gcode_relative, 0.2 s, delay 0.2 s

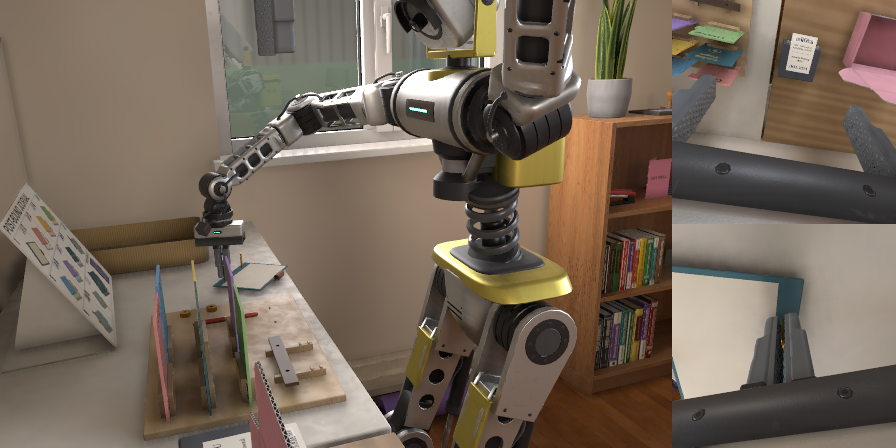R 443 -409 31, 0 0 -100, 97 -24 0, 4. L 391 266 527, 0 0 -100, 0 100 0, 110. Base. Camera 494 909 504, -24 -93 -27, -97 26 -4

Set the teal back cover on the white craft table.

T1 G91 G1 X0.3 Y-0.2 Z-0.3 A0.0 B0.0 C0.0 S0.0
